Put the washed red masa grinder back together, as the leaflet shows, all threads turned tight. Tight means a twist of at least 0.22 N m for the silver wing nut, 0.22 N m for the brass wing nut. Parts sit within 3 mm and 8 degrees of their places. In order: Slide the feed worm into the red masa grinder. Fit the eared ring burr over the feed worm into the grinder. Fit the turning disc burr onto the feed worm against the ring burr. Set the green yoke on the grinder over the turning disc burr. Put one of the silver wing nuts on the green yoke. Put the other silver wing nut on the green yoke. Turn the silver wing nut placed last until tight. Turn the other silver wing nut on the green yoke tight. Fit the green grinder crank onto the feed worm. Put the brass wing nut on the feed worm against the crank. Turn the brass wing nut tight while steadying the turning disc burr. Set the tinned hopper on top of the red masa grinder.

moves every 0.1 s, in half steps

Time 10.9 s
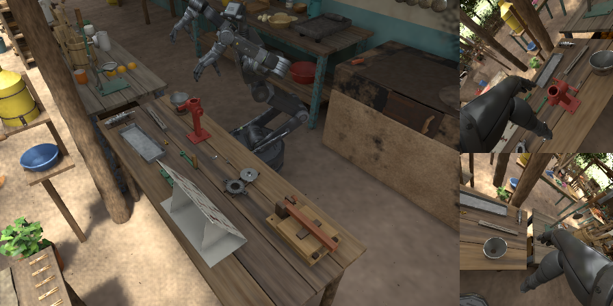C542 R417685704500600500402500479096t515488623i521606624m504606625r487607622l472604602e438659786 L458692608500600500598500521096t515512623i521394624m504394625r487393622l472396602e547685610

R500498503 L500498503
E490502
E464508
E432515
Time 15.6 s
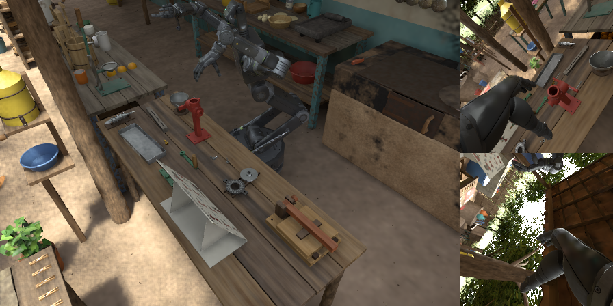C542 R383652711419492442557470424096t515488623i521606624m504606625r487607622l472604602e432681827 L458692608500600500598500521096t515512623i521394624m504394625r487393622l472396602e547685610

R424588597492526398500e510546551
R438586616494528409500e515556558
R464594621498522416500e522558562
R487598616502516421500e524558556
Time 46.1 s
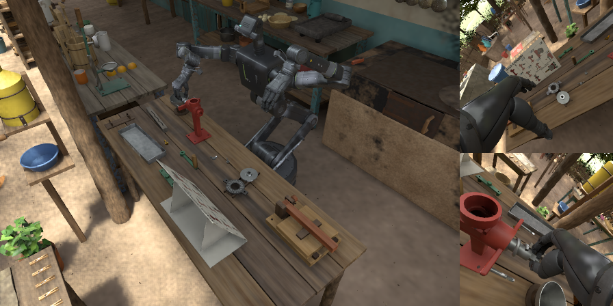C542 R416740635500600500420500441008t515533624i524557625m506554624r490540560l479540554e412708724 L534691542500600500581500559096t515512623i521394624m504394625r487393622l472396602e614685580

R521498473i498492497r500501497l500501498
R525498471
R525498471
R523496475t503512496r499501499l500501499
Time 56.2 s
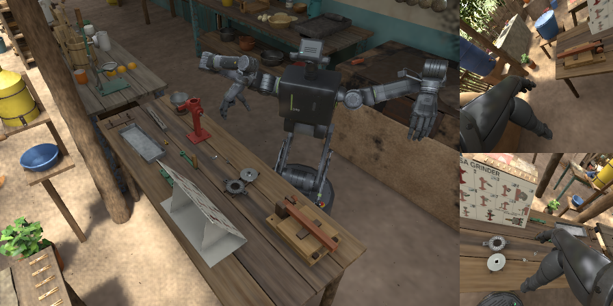C542 R493708548519597487405515474096t515488623i524605624m506606625r490540566l479539560e460680619 L660691489500600500539500592096t515512623i521394624m504394625r487393622l472396602e710685564

R498518486501504502500
R495542469503508503500
R494568448507514506500
R494586433508518508500e517486434
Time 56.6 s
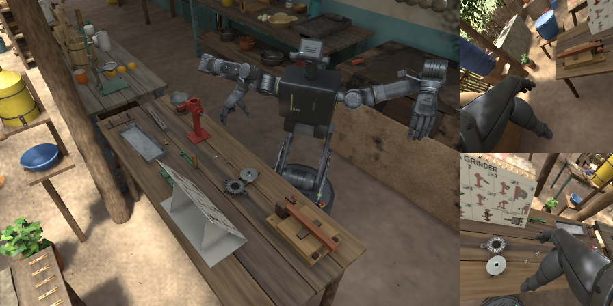C542 R492716542516598488403513480096t515488623i524605624m506606625r490540566l479539560e461680613 L660691490500600500539500592096t515512623i521394624m504394625r487393622l472396602e710685564

R493600424508520508500e526484421
R491604421508522508500e528500405
R490608417509522509500e529520391
R492608416509522509500e534530389
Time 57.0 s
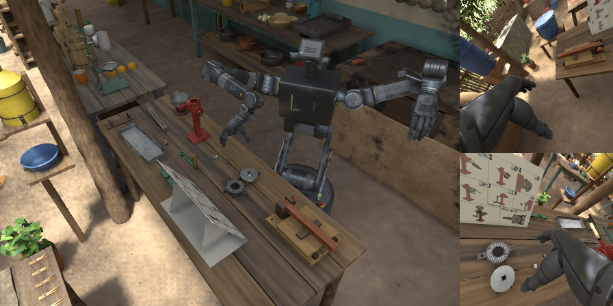C542 R491735527509599493401509494096t515488623i524605624m506606625r490540566l479539560e467680593 L661691489500600500539500592096t515512623i521394624m504394625r487393622l472396602e710685564

R492610416509522509500e541538390
R491608421508522508500e544552396
R492604433505518507500e539556411
R493594450504514505500e534556433
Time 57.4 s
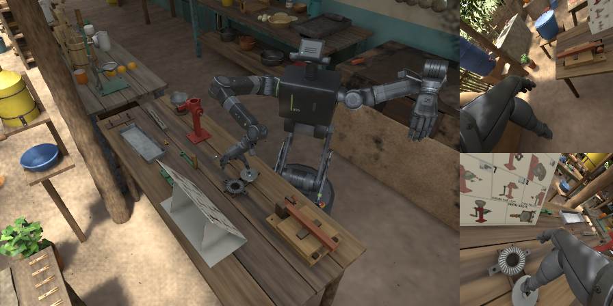C542 R489761509502600499401502511096t515488623i524605624m506606625r490540566l479539560e476690572 L660692489500600500539500592096t515512623i521394624m504394625r487393622l472396602e710685564

R494574472502508504500
R499552492
R501528502
R501510502
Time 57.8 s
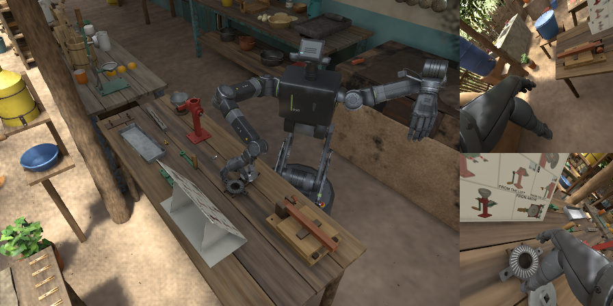C542 R489773505500600500401500515096t515488623i524605624m506606625r490540566l479539560e478698566 L660691489500600500539500592096t515512623i521394624m504394625r487393622l472396602e710685564

hold
hold
hold
hold
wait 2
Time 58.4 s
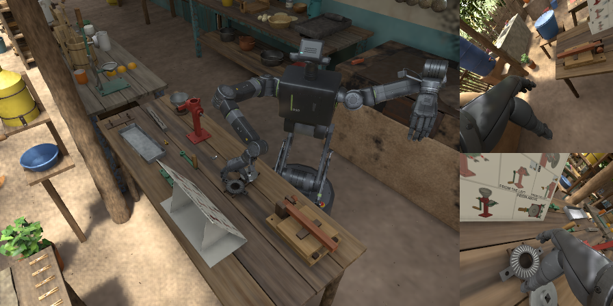C542 R489774505500600500401500514096t515488623i524605624m506606625r490540566l479539560e478698566 L660692489500600500539500592096t515512623i521394624m504394625r487393622l472396602e710685564

R498496505
hold
R499498503
hold
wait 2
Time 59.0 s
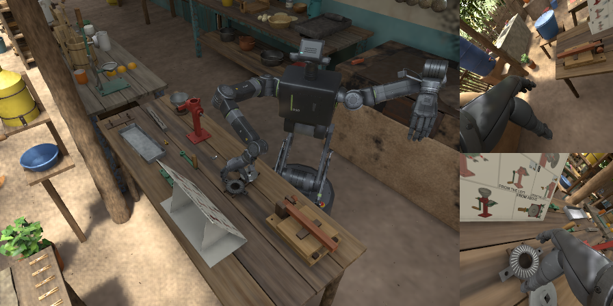C542 R489773505500600500401500514096t515488623i524605624m506606625r490540566l479539560e478698566 L660692489500600500539500592096t515512623i521394624m504394625r487393622l472396602e710685564

hold
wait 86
R499514503
R496528502
R496538502
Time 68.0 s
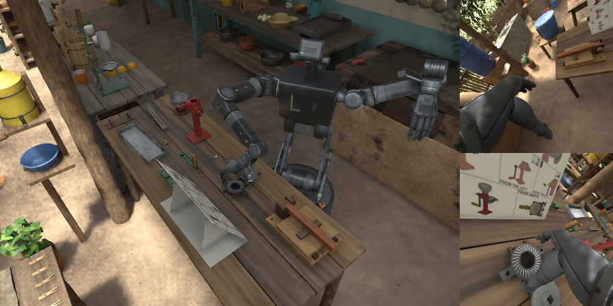C542 R489777505500600500401500514096t515488623i524605624m506606625r490540566l479539560e478700566 L660692489500600500539500592096t515512623i521394624m504394625r487393622l472396602e710685564

R496536502
R499534503
R499528503
R499516503
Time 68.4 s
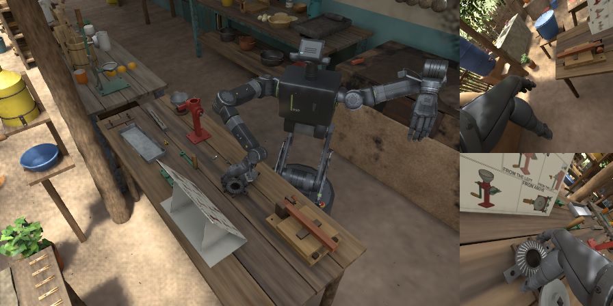C542 R488785505500600500401500514096t515488623i524605624m506606625r490540566l479539560e478704564 L660692489500600500539500592096t515512623i521394624m504394625r487393622l472396602e710685564

hold
R498498501
Rt500508502i500493502m500498500
Rt500510502i500491502m500496500
Ri500493501m500495500
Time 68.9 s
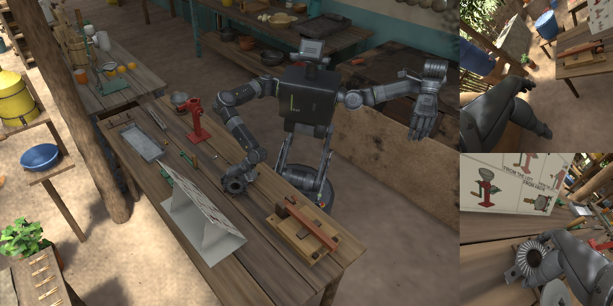C542 R488785505500600500401500514090t515495625i524598626m506603625r490540566l479539560e478705564 L660692489500600500539500592096t515512623i521394624m504394625r487393622l472396602e710685564

Rt500501500i500496500m500495500
Rt500498500i500502500m500495500
Rm500495500
Rm500495500
Ri500501500m501500500
Rt500511502i499495501m500495500r500500499l500500499
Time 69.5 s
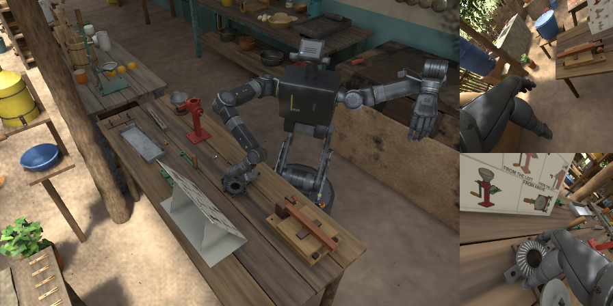C542 R488785505500600500401500514090t515493625i524600626m506597625r490540566l479539560e478705564 L660692489500600500539500592096t515512623i521394624m504394625r487393622l472396602e710685564

Rt501523503i499489502m500490500r500500497l500500497
Rt501531501i499485502m500485499
Rm500484499r500500497l501500497
Rr500500497
Rr500500497l501501498
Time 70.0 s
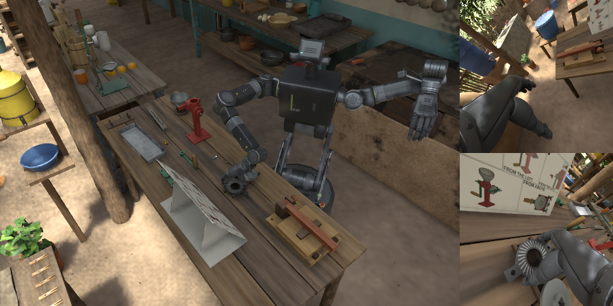C542 R488785505500600500401500514084t515498625i524597626m506597625r490540562l479539556e478705564 L660692489500600500539500592096t515512623i521394624m504394625r487393622l472396602e710685564

Rr500500497l500500498
R499494503r500500497l500500498
R499476503
R500452504500498500500r500501498l500501498
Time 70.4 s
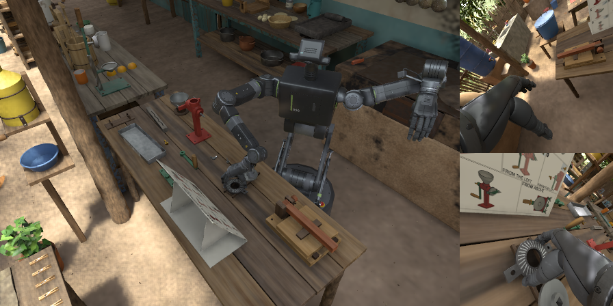C542 R488782505500600500401500514084t515498625i524597626m506597625r490540559l479540553e478704565 L660692489500600500539500592096t515512623i521394624m504394625r487393622l472396602e710685564

R500432511497494499500
R502422523496488495500
R503412540493480490500r499501499l500501499
R504406553492474486500e454448584 Le500498500
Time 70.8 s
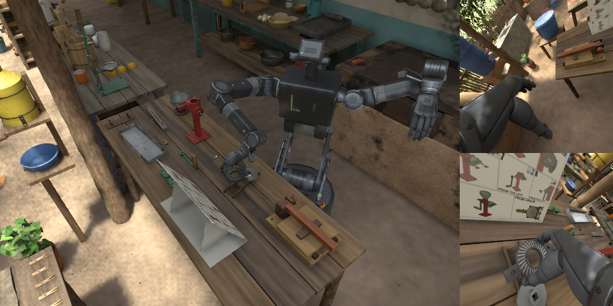C542 R489766511505600497400505503084t515498625i524597626m506597625r490541557l478541552e472696573 L660692489500600500539500592096t515512623i521394624m504394625r487393622l472396602e710685564

R505404561490470487500e453450597
R506402563489468485500r500501499e456464603
R506404563489468485500e458476608
R503404562489468485500e463486610
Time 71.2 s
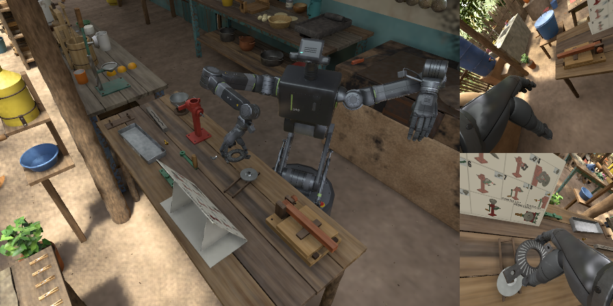C542 R490748522515598492403514482084t515498625i524597626m506597625r490542556l478541551e463688595 L660692489500600500539500592096t515512623i521394624m504394625r487393622l472396602e710685564

R505404561487468486500e471494607
R505404561485468487500e477504602
R504404559485468487500e481514596
R502404560485470487500e486518592
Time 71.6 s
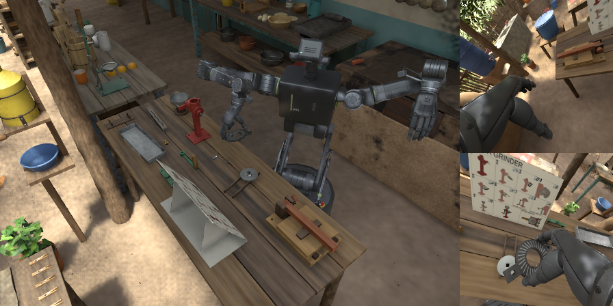C542 R492728534527595487411520458084t515498625i524597626m506597625r490542556l478541551e457688617 L660691489500600500539500592096t515512623i521394624m504394625r487393622l472396602e710685564

R504408559484470488500e492520582
R505414555484472489500
R502430545488476492500
R501448532492484492500
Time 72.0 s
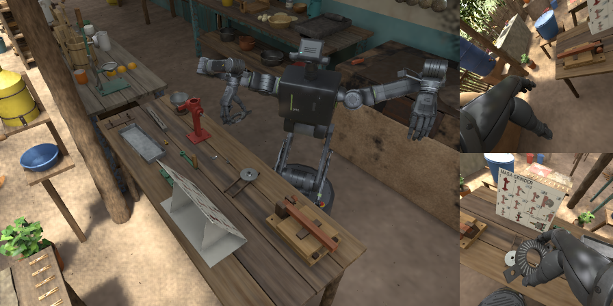C542 R493710547538591483424520438084t515498625i524597626m506597625r490542556l478541551e455693631 L660691490500600500539500592096t515512623i521394624m504394625r487393622l472396602e710685564

R501472517496492495500
hold
hold
hold
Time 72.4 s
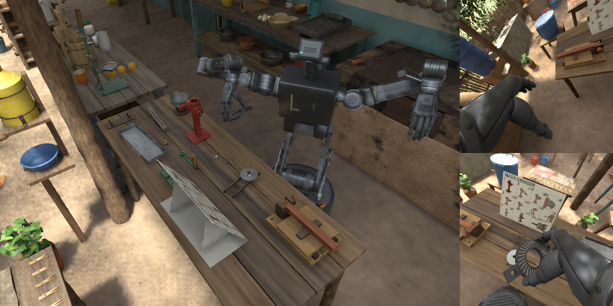C542 R493707548540590483426521436084t515498625i524597626m506597625r490542556l478541551e455694633 L660691489500600500539500592096t515512623i521394624m504394625r487393622l472396602e710685564

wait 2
R499498498
R498500496
hold
R500498500
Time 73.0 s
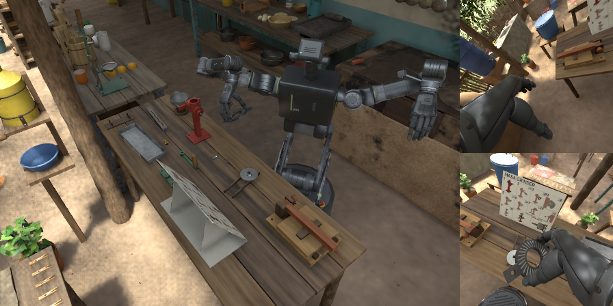C542 R493708547540590483426521436084t515498625i524597626m506597625r490542556l478541551e455694633 L660691489500600500539500592096t515512623i521394624m504394625r487393622l472396602e710685564

hold
Rt500527501r500501499 B500499499
B497491490
B493476475
B488462460
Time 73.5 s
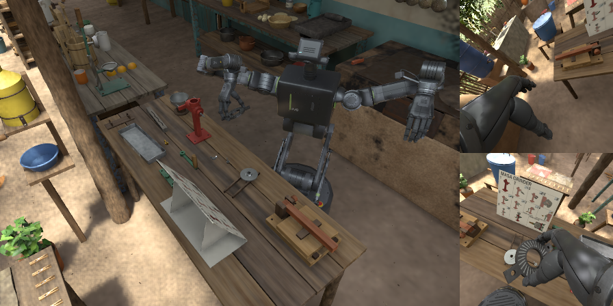C542 R489708552539590482424520439084t514498625i524597626m506597625r490543556l478541551e452694641 L654693489499600501542500591096t515512623i521394624m504394625r487393622l472396602e704685563

B486455452
B487457454
B490466464
B494482481
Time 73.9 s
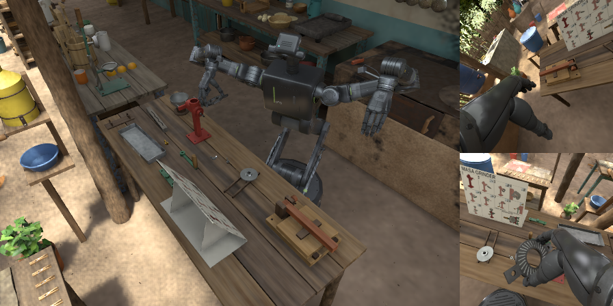C542 R464708582537590476416521449084t513498625i524597627m506597625r490543556l478541551e443694671 L619690497501600500554500584096t515512623i521394624m504394625r487393622l472396602e682685560

B498490489
B499484482
Rt503527501i498487501 B497469466
B494457455
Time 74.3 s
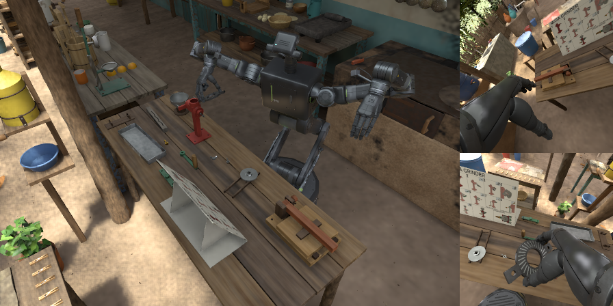C542 R460707590534591475413520455084t514498625i524596626m506597625r490543556l478541551e440693685 L609693496499600501559500581096t515512623i521394624m504394625r487393622l472396602e671685559

B494453453
B495458459
B497473474
B499489489
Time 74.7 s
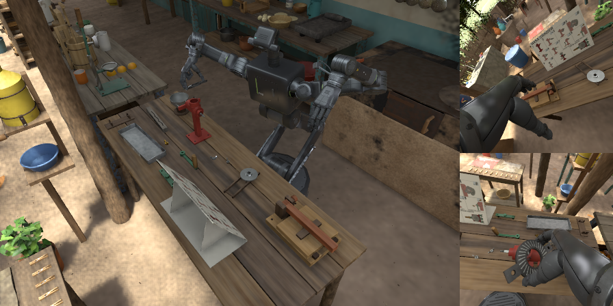C542 R438708621532589469409521466084t515498625i523596626m506597625r490543556l478541551e434694712 L574690509501600499568500573096t515512623i521394624m504394625r487393622l472396602e649685560

B501490488
B502477473
B502461458
B502453452
